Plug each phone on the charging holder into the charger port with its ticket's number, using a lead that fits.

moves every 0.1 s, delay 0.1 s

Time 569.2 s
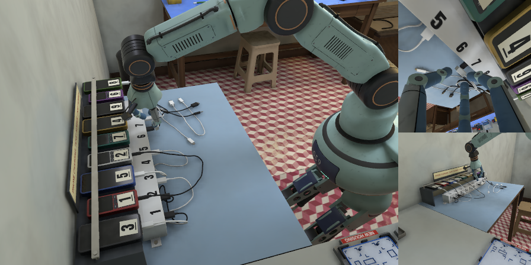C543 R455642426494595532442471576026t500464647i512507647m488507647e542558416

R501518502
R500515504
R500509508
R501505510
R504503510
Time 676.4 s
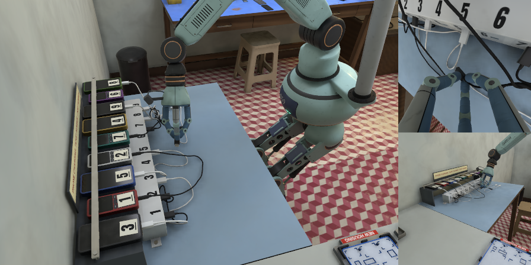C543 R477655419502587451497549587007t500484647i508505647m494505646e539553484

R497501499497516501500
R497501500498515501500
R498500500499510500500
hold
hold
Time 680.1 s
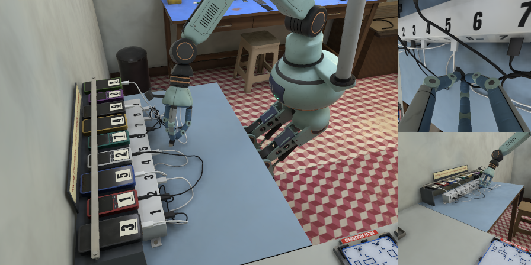C543 R475656419489585449517552584007t500484647i508505647m494505646e536555499

R503500492 B500490500
R502501493 B500492500
R502500493 B500493500
R502499494 B500495500
B500497500
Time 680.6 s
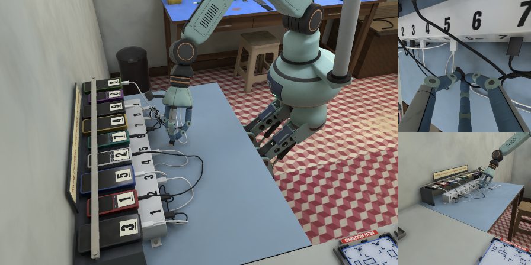C543 R475656419489585449517552584007t500484647i508505647m494505646e535556502

R500500498
R500501499
hold
hold
R500500500499501500500
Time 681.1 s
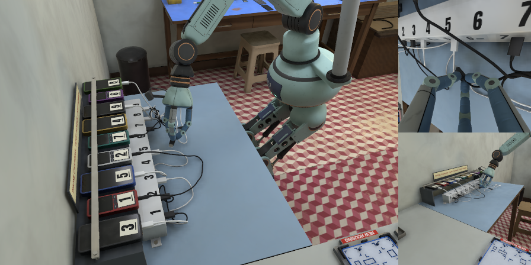C543 R475656419489585449517552584007t500484647i508505647m494505646e535556502

R499500501496507499500
R498501502493514498500
R498501502491521498500
R498502502491525498500
R498502502493527498500
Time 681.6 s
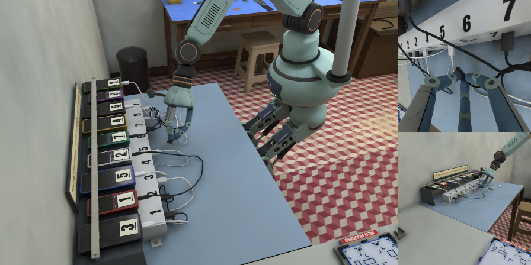C543 R474656419481581444534559573007t500484647i508505647m494505646e536554503

R498502502494527498500
R498502501494527499500
R497503502493527500500
R497504501492527501500
R496505501491526502500
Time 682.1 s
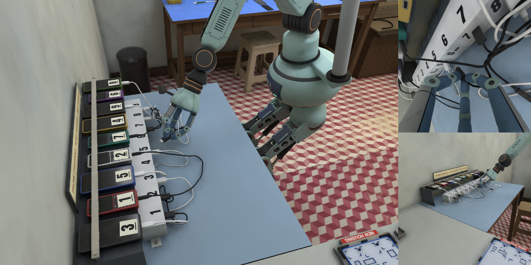C543 R472657420456574449565565539006t500484647i508505647m494505646e540552501

R495505500492523502500
R495505499493518502500
R497503499496511502500
hold
hold
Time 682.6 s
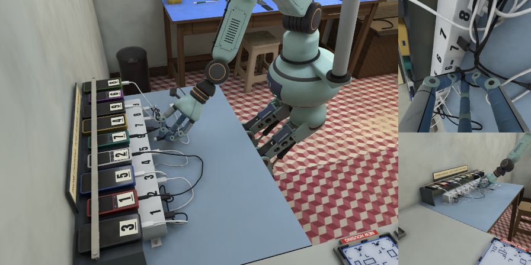C543 R469659420438567459571570505006t500484647i508505647m494505646e542555496

hold
R496502499499502502500t500501499i494497498m502497498
R492503499499503503500t500502498i492495496m502496497
R493502499499502502500t500503498i489494495m503495496
Rt500504498i487494493m506495495
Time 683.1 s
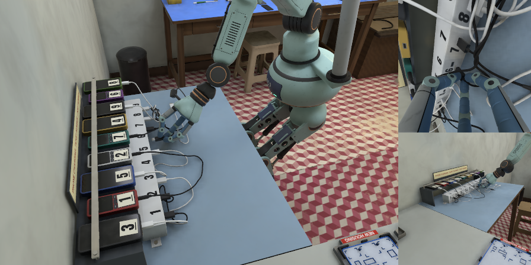C543 R467659420435565461570572502006t500484647i508504647m492503646e542556494

Rt500505498i487495492m509497495
Rt500506498i487495491m512498495
hold
hold
hold
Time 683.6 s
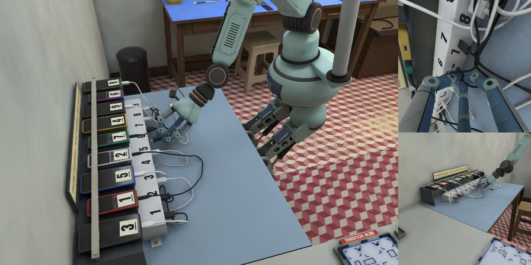C543 R466660420434564461569572501005t500484646i506503646m492502645e542557494

Rt500500501i498500499m505502500
R500501501i497500498m507503499
Ri495500497m509503498
Rt500501499i492499496m509501497
Rt500501498i489498494m509499496
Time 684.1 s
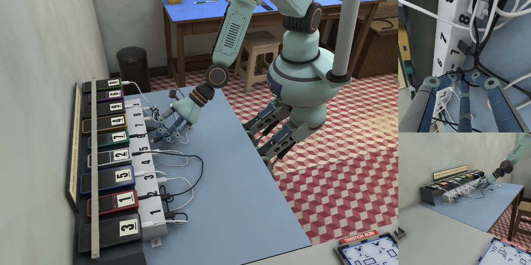C543 R466660420434564461569572501006t500484647i509504647m494505647e541557494

Rt500502498i487497493m508495495
hold
R500500500500501501500t500501500i499500500m498496499
R500501499499503504500t500502501
R501502497498506508500
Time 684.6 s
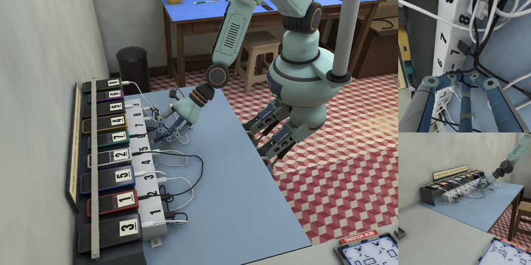C543 R466660420434564461569572501004t500484646i506503645m496506646e541557494

R501502495498507510500t500504500m498495499
R501501495498507511500t500504498m498494498
R500501497498505507500t500504497i498499500m499492498
Rt500504496m500491498
Rt500504496i497500500m502491498
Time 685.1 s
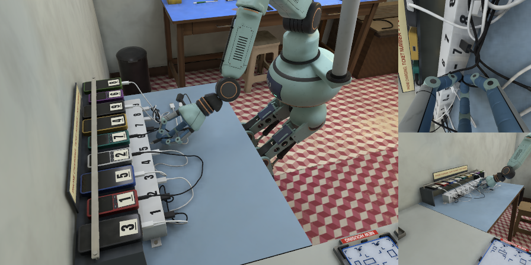C543 R466660419421552467557582491004t500484647i506503645m493504645e543561488

Rt500505496i498501499m504492498
hold
hold
R501499501501494498500
R503497502503487496500
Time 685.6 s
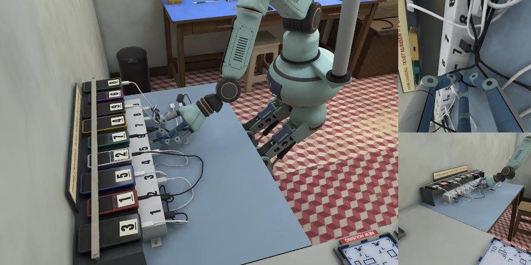C543 R466660419421551467557582491003t500483645i505502646m493501646e543562488

R505497503504482495500
R506497503506479494500
R506498503509478494500
R506498504512479495500
R505498503513481496500
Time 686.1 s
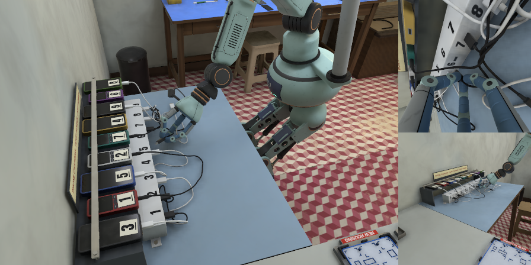C543 R469659420440562450562576520003t500483645i505502645m493502647e541555497

R506499502514481496500t500502502i501501500m503503498
R505500502513482497500t500503503m504504497
R504500502511483498500t500505503m504505496
R504501501510484498500t500505501m504501496
R504502501509485498500t500504498i499499499m502498497
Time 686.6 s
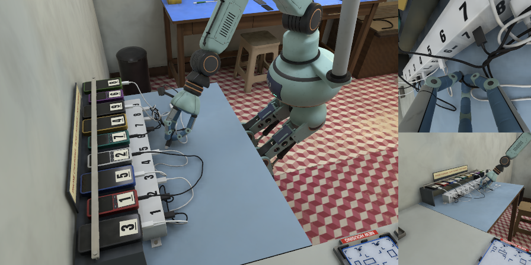C543 R473660422461577450552563557004t500485649i506504646m496506644e539553501

R503502501506488498500t500501496i498498499m500493500
R502501501503494499500
R501500500
Rt500497500i499501500m499499501
Rt500496501
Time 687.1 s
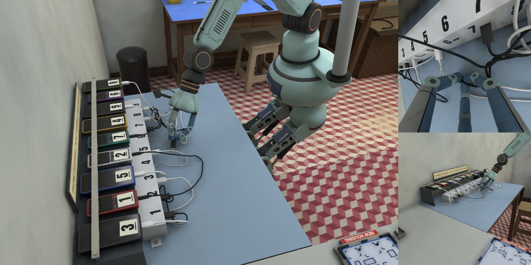C543 R474660422471583452543556571002t500486646i507502646m495504645e538553502

hold
Rt500499500
Rt500501500
Rt500502500
hold
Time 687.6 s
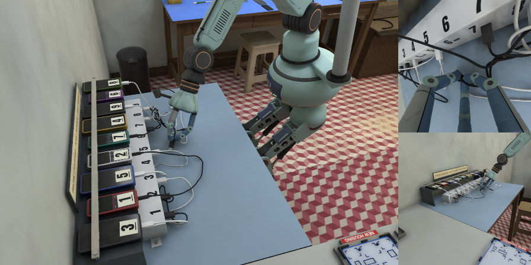C543 R474660422470583452543556571006t500483647i507503646m493504646e538553501

hold
hold
hold
hold
R500500499
hold
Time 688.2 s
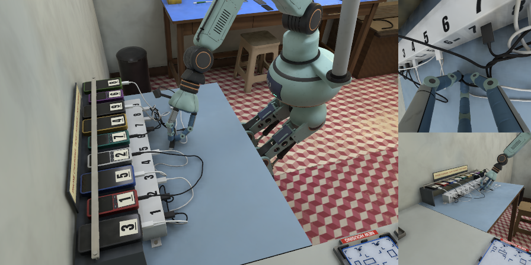C543 R474660422470583452543556571005t500484647i507503646m493504646e538553501

hold
R502501501497499501500
R502503504495498502500
R502504506496497503500
R501505506496497503500
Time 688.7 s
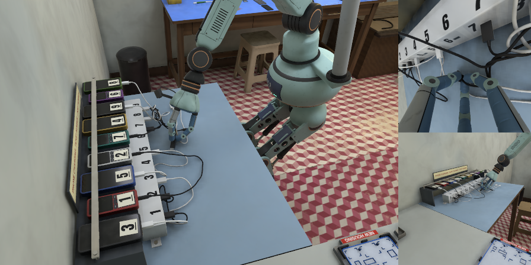C543 R475661423470580448541560569005t500484647i507503646m493504646e538553502

R501505505496497502500
R501505504497497502500
R500502502498498502500
Rt500502499
hold
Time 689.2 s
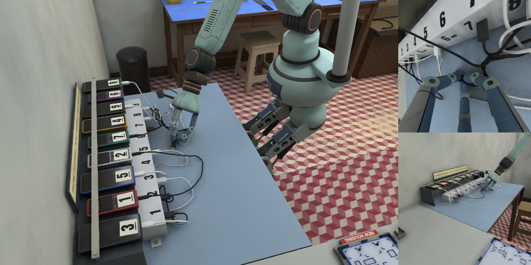C543 R475663424469575442535566567005t500484647i507503646m493504646e537553504

Rt500503498
Rt500503498
Rt500494499i505504501m495503501
Rt500494499
Rt500493499
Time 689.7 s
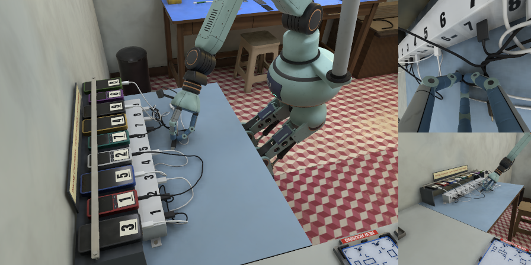C543 R475662424469575442535566567009t500483645i509504646m491505646e537553504

Rt500490500i502502500m498501500
Rt500488502
Rt500487502
hold
hold
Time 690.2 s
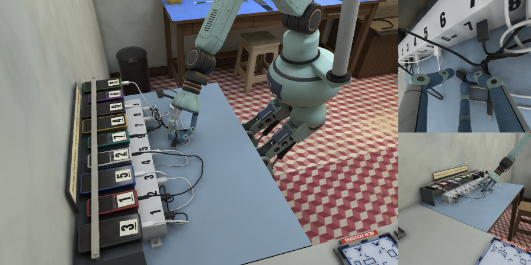C543 R475662424469575442535566567024t500467646i512506647m489507646e537553504

hold
hold
R501500499502498498500
R500499498505497498500
R499499498506497498500
R499498498507498497500
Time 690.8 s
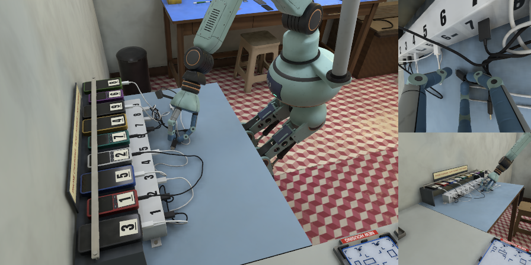C543 R475663424472578444534563570025t500465647i512506647m489507646e537553504

R500498497509497496500
R499499497512495496500
R499500498514495495500
R498500499514495495500
R498498498514495495500
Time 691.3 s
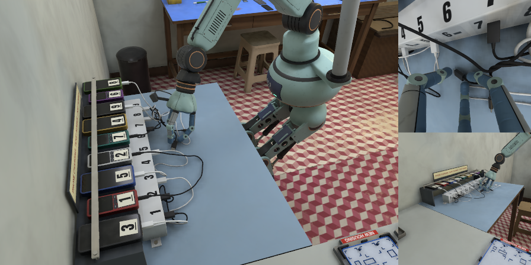C543 R475662423481589458533546583026t500465647i512507647m488507646e536556500

R499499498514495495500
R499499497514495495500
R499499497514495494500
R499499497514495494500
R499500497514494495500
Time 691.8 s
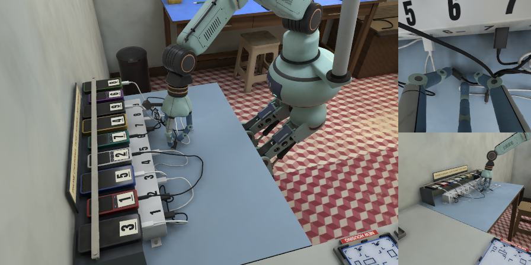C543 R475662423493598482528519594026t500465647i512507647m488507646e534567493

R499500497514494495500
R499500497514495495500
R500500498509497497500
hold
hold
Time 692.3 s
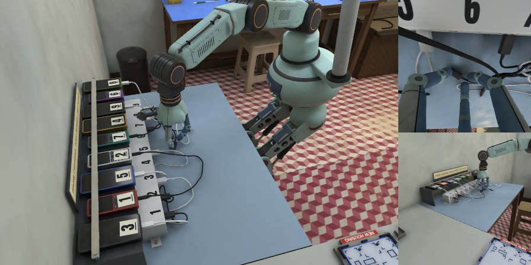C543 R475662422501600506520494598026t500465647i512507647m488507646e532587483

hold
hold
R500501499498499505500
R501502499496498511500
R503501500495498514500
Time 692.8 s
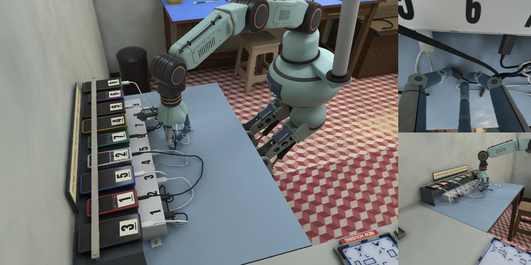C543 R474662422498600505519496598026t500465647i512507647m488507646e532584483

R504501500495498514500
R503501499495497514500
R503501499495497513500
R502502500497499508500
hold
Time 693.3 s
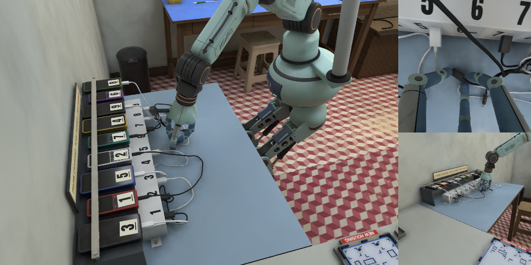C543 R475663422473596494514510599026t500465647i512507647m488507646e539566488

R499502499
hold
R500500500
hold
hold
